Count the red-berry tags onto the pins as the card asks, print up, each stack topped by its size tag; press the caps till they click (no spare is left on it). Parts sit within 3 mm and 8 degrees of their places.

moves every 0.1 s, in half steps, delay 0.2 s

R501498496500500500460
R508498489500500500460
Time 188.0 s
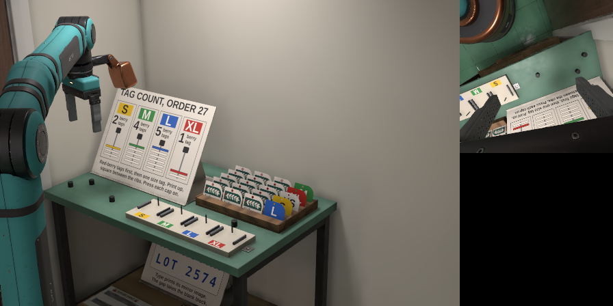C522 R405643658500600500435500576110

R524498477502500498469
R547498459505498497500
R568500442509494491500
R588500427514490486500
R602500417519486481500
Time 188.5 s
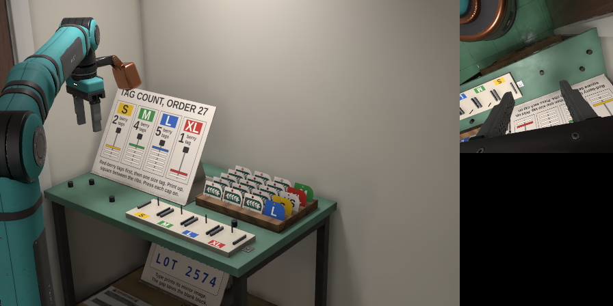C522 R411643653502600502434500575066

R611500412524484477500
R615502408526482474500
R613502412524484475500
R606502415520486477500
R592504427515490482500
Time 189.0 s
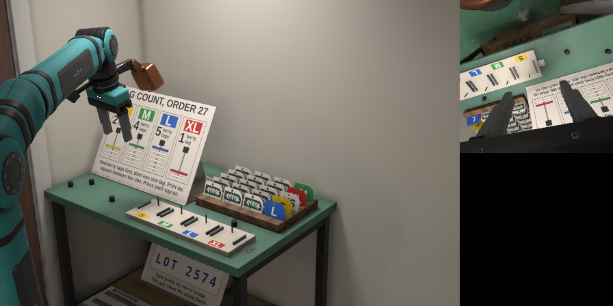C522 R433644636515597519426498567066

R578506437510492487500
R558508454
R539508468
R523504481
hold
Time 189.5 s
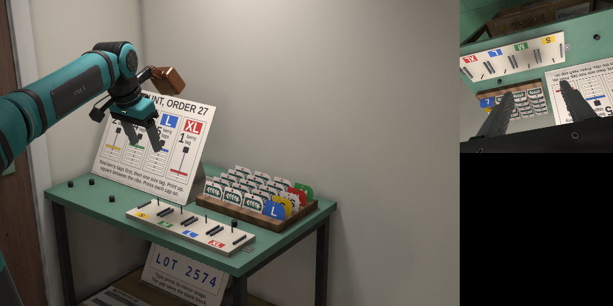C522 R449646624521594526422500563066

hold
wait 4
R496496497
hold
hold
hold
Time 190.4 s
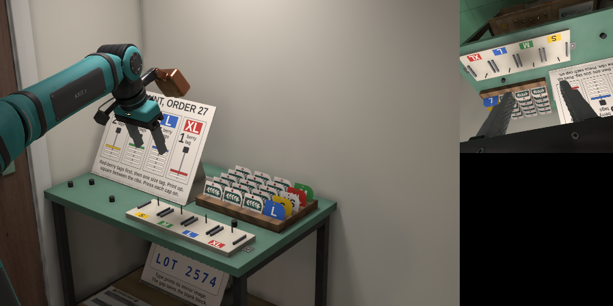C522 R450646623521594526422500563066

R502500500
R515508506502500498500
R532520513505500497497
R557534525512496490500
R577546538519492481500
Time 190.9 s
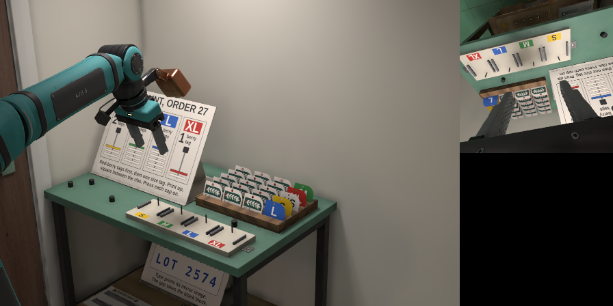C522 R452647624522594527422500563066

R589554550527488472500
R596558561532484462500
R593558569537480457497
R585560576538476453496
R576562585538476453500
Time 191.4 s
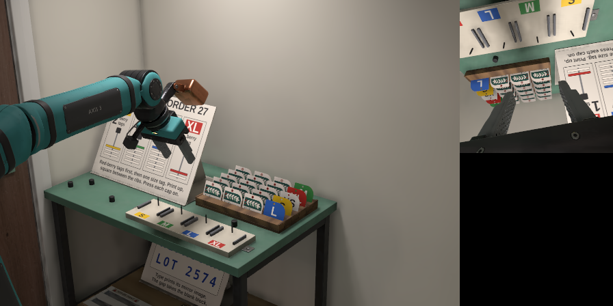C522 R470658635535582545417505556061

R567564593535476457500
R554562595530478464500
R543558592523482471500
R529550577515488480500
R517544563
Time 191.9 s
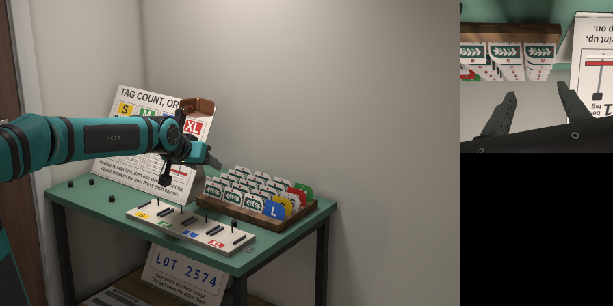C522 R484672654546558568412517545059

R508530542
R502520527
hold
hold
hold
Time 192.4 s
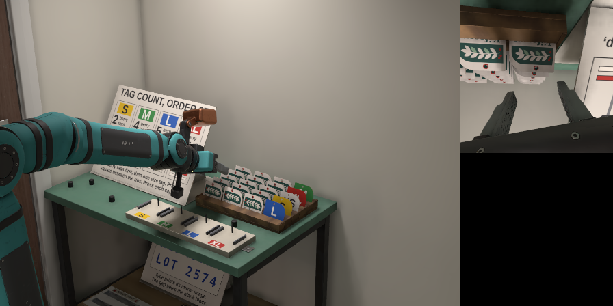C522 R486679663546553571412520543059

hold
R497516495500498498500
R495534491
R496544489
R495542491
R497532491
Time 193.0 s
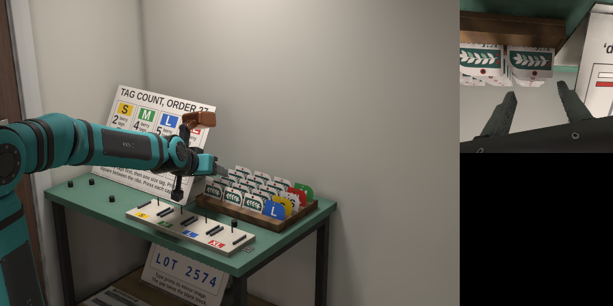C522 R486682662546553571412521542059

R499524492
R499512492
R499504494500500500497
hold
R498498498500500500497
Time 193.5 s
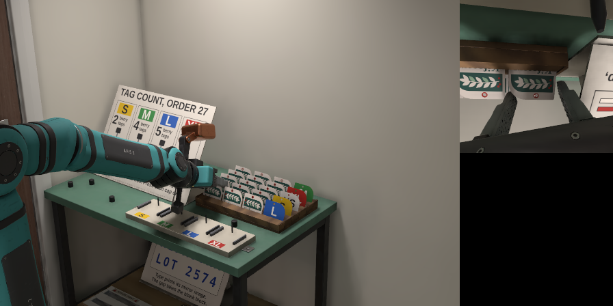C522 R485688661546553571412521542059

R498498498500500500497
hold
R498498498500500500497
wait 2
R500492500
R502484502
R503472507
R507464509
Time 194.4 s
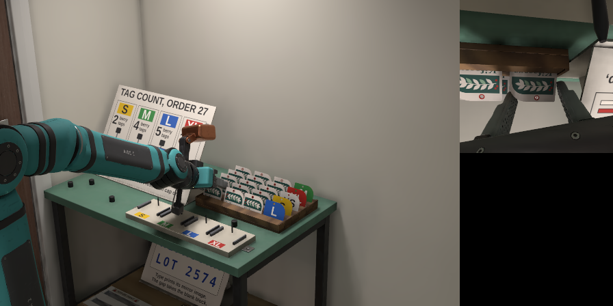C522 R486687661546553571412521542058

R508454511
R511448510
R515448494496502501500
R520454473491504503500
R523472445479506507500
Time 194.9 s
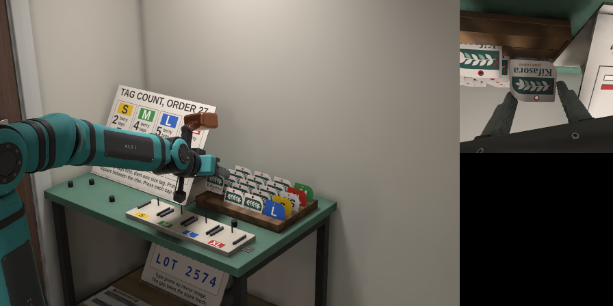C522 R488679663546553571412521542058

R524490423466508511500
R520506410455510517500
R519516404446512522500
R515522403443512528500
R513524405441510531500
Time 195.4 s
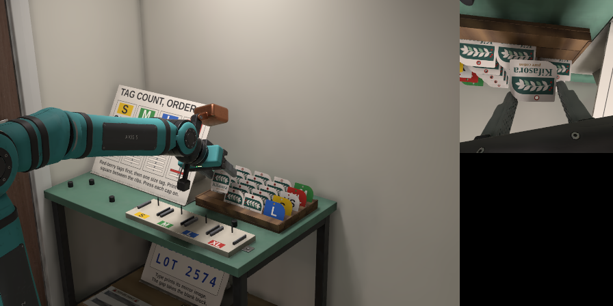C522 R492677649544572554412523542058

R510524408442510536500
R506524410443508540500
R504524410445508544500
R504524410447508544500
R506526410453508543500
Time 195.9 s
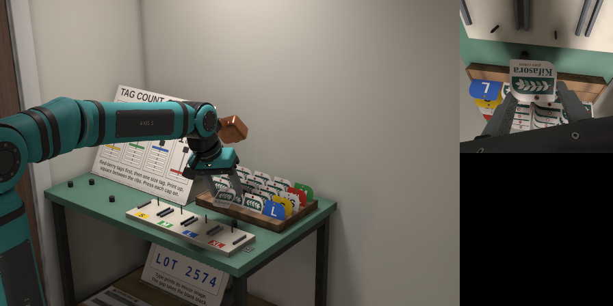C522 R494682630525595517409516539058

R505526414462506539500
R506526422473504528500
R506524434483502518500
R505520454491502509500
R502516472
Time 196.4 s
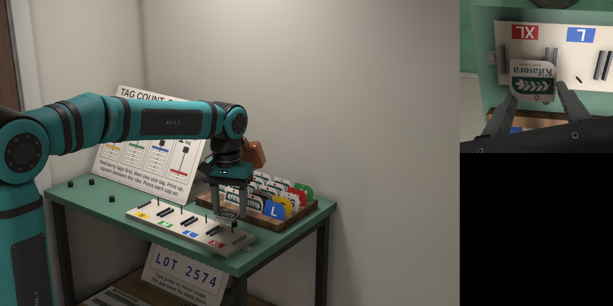C522 R496688613501600492408504539058

R502510486
hold
hold
hold
R498504498
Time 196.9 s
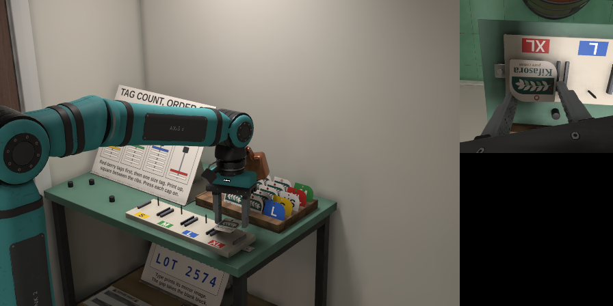C522 R496690610499600490408503540058

R496508497502498502500
R496512497
R498512498
R498510498
R498506498500500500509
hold
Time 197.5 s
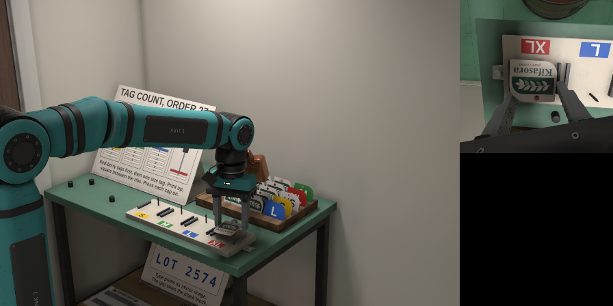C522 R496693610498600491408502539058

hold
hold
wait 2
R500486512503500494500
R502474527506502485497
R503466545513502470500
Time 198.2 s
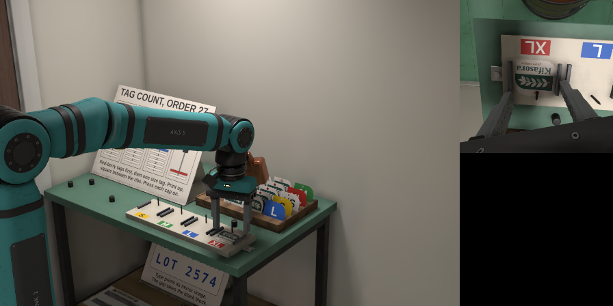C522 R496693610499600491408502539067

R504466555519502456497
R506466564531502446500
R508468568540502439500
R509466572550500439500
R507468574555496442500
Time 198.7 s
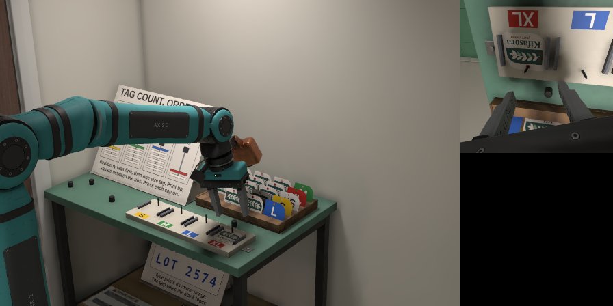C522 R498687621528596506413523543061

R504466580562492449500
R500466581566488455500
R495468584564484465500
R493470582559484473500
R492478578545484483500
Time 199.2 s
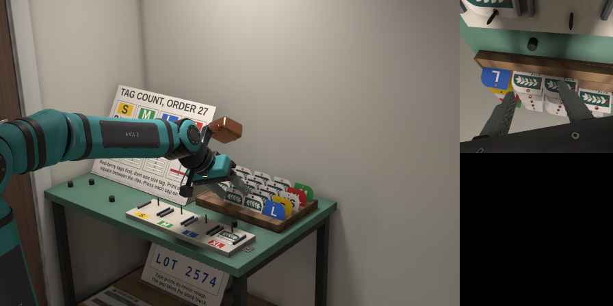C522 R499680638557570543421533552061

R493486570532488491500
R496494552
R499500534509496497500
hold
hold
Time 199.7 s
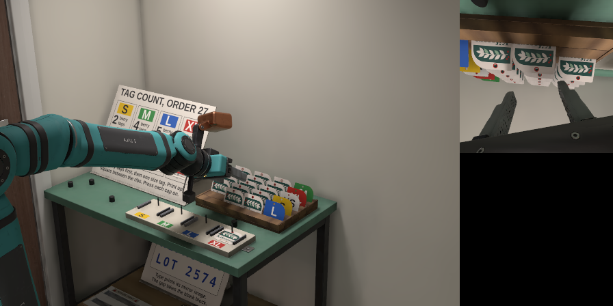C522 R498678651558554561419528552061

R498498502
R498498500
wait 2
R503498494
R505502491
R503516490
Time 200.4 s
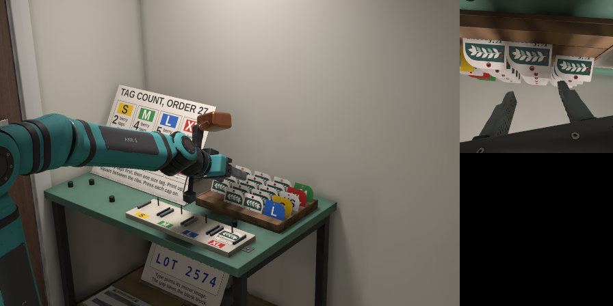C522 R498678652558554561419528552061

R500534490
R497542491
R497542491
R497532491
R500522490
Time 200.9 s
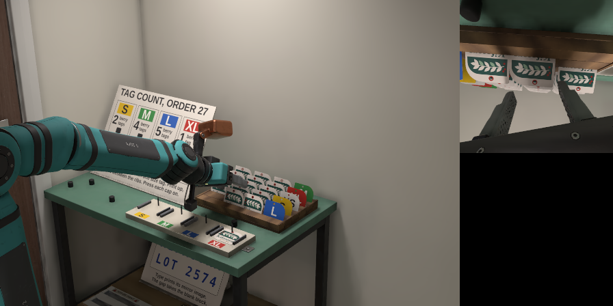C522 R499684650558554561419528552061

R499510492
R501508494500500502497
R501506494
R501506496502502502497
hold
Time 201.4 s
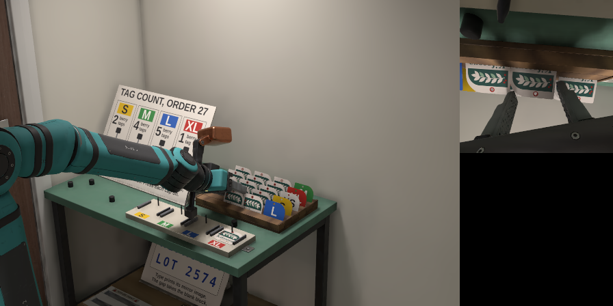C522 R499687649558553562419528551057

R499504496500502502497
hold
R499506496499502504497
hold
hold
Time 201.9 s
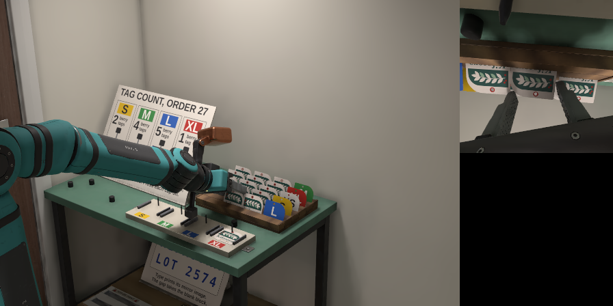C522 R499687649558553562419528551056

hold
hold
R500498498500500500497
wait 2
R498500498500502502497
R498498498500500500500
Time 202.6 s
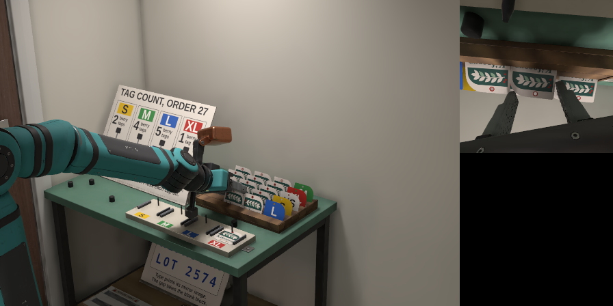C522 R499686649558552563419529551056

hold
R500498498500500500497
R500498498500500500497
hold
R498498498500500500497
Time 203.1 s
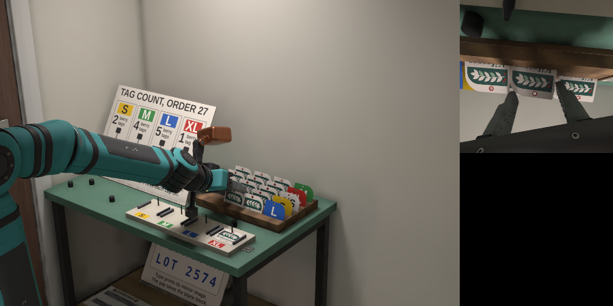C522 R499686650558552563419529551055

hold
hold
hold
R498498498500500500506
hold
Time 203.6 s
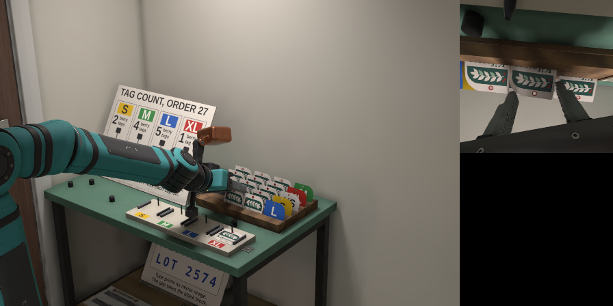C522 R499686650558552563419529551054

hold
hold
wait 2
R502494500500502502500
R504486503499504504500
R507476505
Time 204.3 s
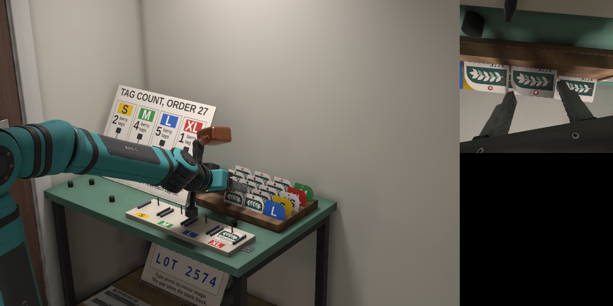C522 R499686649558552563419529551060

R509464509
R509460509500500502500
R507464509
R505474507
R502486502
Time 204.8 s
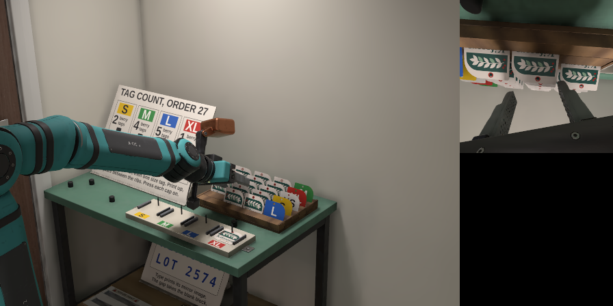C522 R500680651557554562419527552060

hold
hold
hold
R493486495
R487480492
R485482492
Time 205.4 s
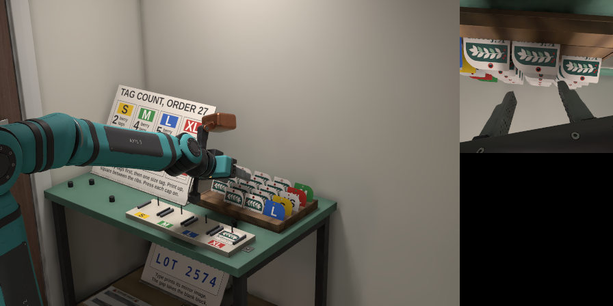C522 R501679652557554562419527552060

R489494494500500498500
R494504497
R498508500
hold
hold
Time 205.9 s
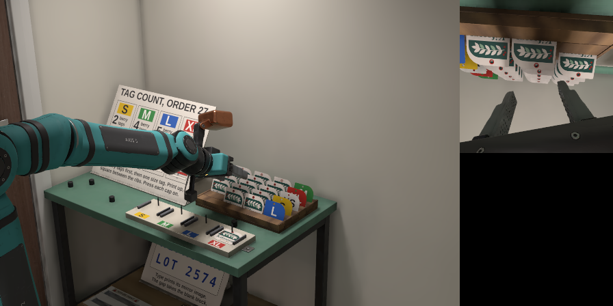C522 R499677651558554562419528552060

hold
hold
R497518495
R495536493
R495548491
R497544491
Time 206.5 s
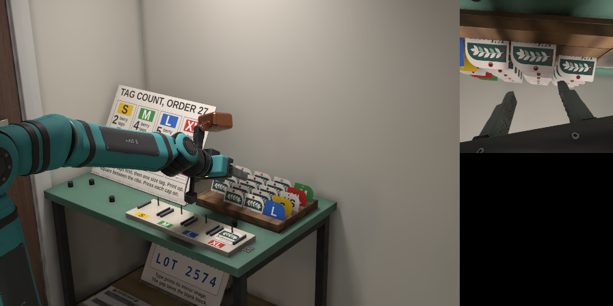C522 R499679651558553562419528552060

R499532492
R499522492
R499510494
R501508494500502502497
R501506496
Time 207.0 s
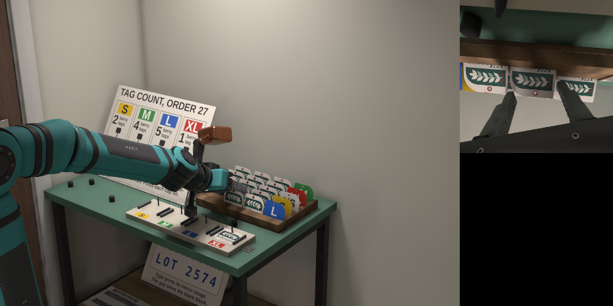C522 R498687650558553562419528552060

R500502498500502502497
hold
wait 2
R500494500
R502486500
R505474505
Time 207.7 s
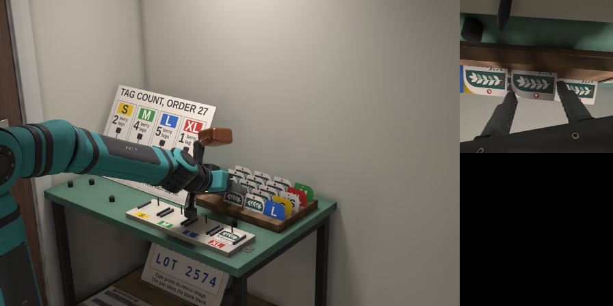C522 R499687649558553561419528552058

R507462509502500500500
R508452511
R506448511500500500500
R492446513498500502500
R470454512493502505500
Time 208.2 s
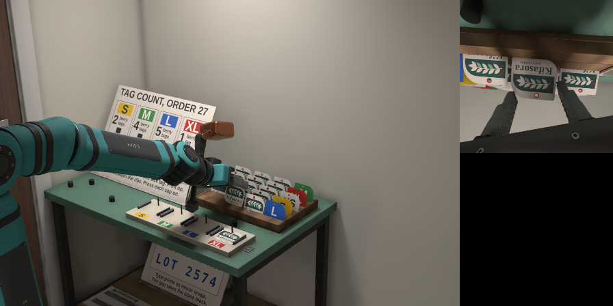C522 R500682651558554561419527552058

R440472507486504512500
R413492503477506521500
R397510496465506529500
R390522493458504536497
R390528489451502541500
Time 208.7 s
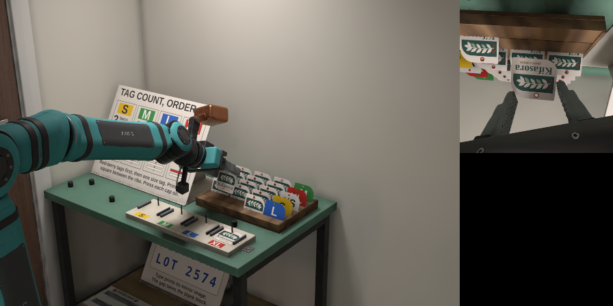C522 R490675653555563555419526552058

R393530488449500545500
R395532488448498547500
R395532486448496547500
R397532486453494541500
R403530487460494536500
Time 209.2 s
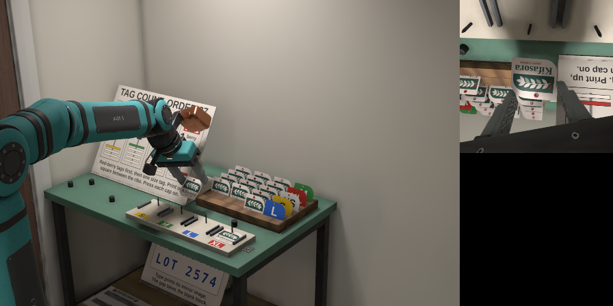C522 R469682651533590527413518545058

R417530489472496526500
R432526492483498518500
R453522493
R470516495
R486510496
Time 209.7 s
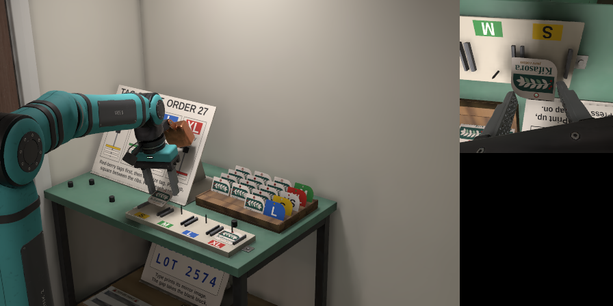C522 R451688649513599506409510539058

hold
hold
hold
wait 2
R500498498
R502498498
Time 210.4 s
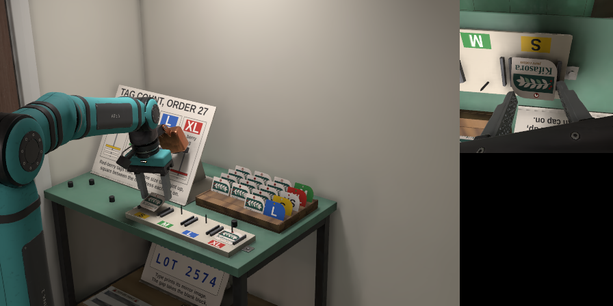C522 R448690648512599505408509539058

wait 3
R500500500500498500500
R500502502502496498500
R500508502
R500510500
R500510498
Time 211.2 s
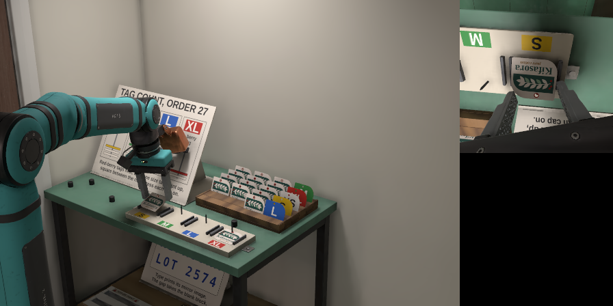C522 R449691649512599506408509538058

R500506498500500500509
hold
hold
hold
hold
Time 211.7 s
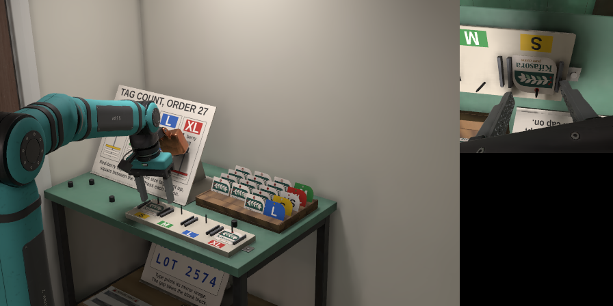C522 R449692649513599506408509538067

hold
R513484492504500501500
R530468486508500499497
R558458479519500493500
R583456474532500487497
R606458472546500479500
R617462474555500472500
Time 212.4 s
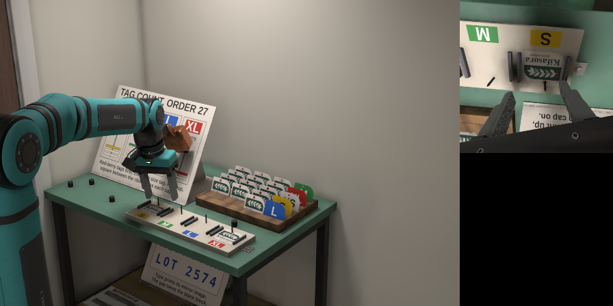C522 R455688647514598512408508538061

R625464475558502464500
R627466475557504456500
R631468478554506452500
R635470478548506449500
R634474482540506451500
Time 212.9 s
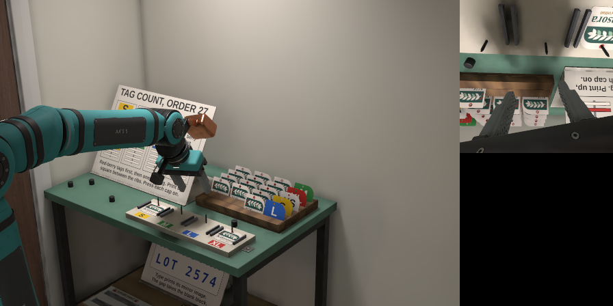C522 R479681643534582547411513543061

R625480487529506458500
R608488494519504470500
R585496499511504481500
R559500501505502491500
R536504502
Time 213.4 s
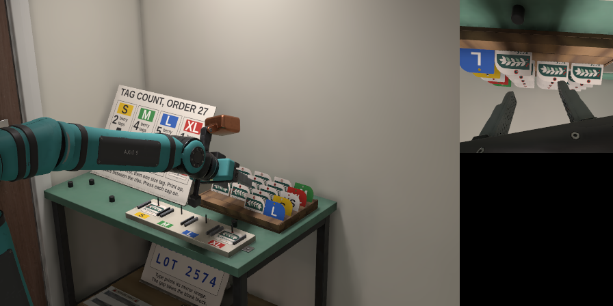C522 R505677640555556562418526550061

R518502501
hold
hold
hold
R499518496
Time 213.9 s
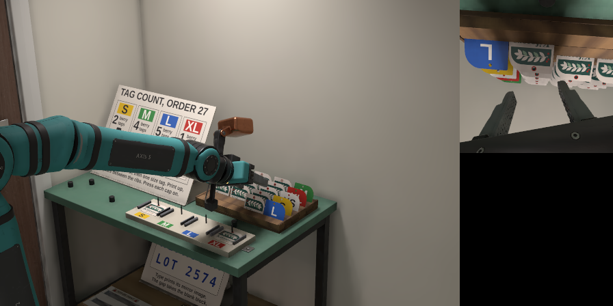C522 R511678641557554562419527551061

R499534492500502500500
R500544490
R499542492
R499532492
R500522490
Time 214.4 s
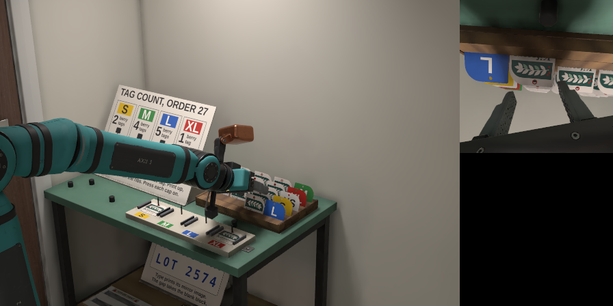C522 R511684640558554562419527552061

R499510492
R499506494500500500497
hold
R501504496500502502497
R501504496500502502497
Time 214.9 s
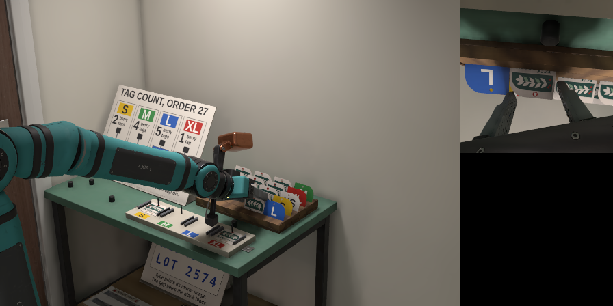C522 R511687639558553562419529551058

hold
R499506496499502504497
hold
R499506496499502504497
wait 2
R498498498500500500500
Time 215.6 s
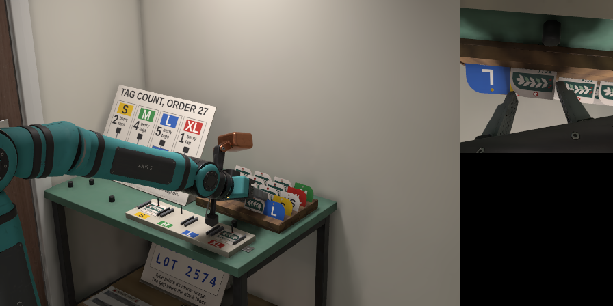C522 R511687639558553562419529551056

hold
hold
R498498498500502502497
R498498498500500500500
hold
R498498498500500500497
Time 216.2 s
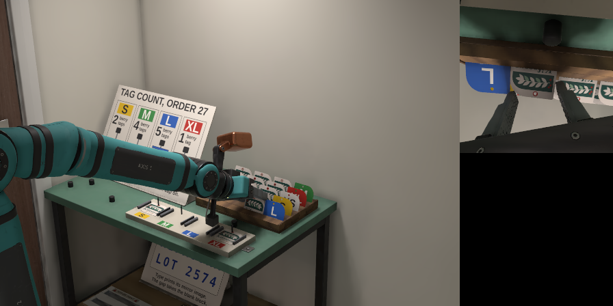C522 R511686639559552562419530551056

hold
R498498498500500500500
hold
hold
R498498498500500500497
hold
R498498498500500500505
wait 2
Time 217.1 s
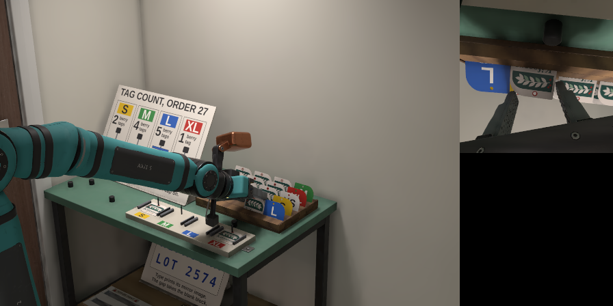C522 R511686639559552562419531551055

hold
R500498500
hold
R502494500501502504500
R504484503501504506500
R507472505
R511462510499502504500
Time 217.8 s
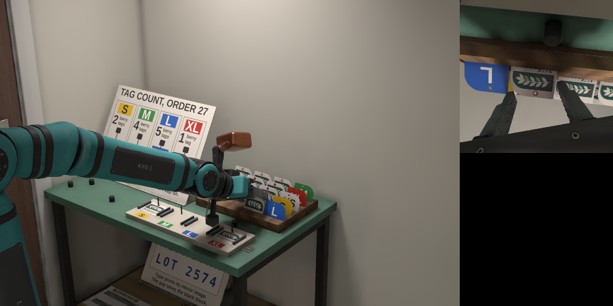C522 R511686639558552562419530551060

R511458510
R507466507
R503474505
hold
hold
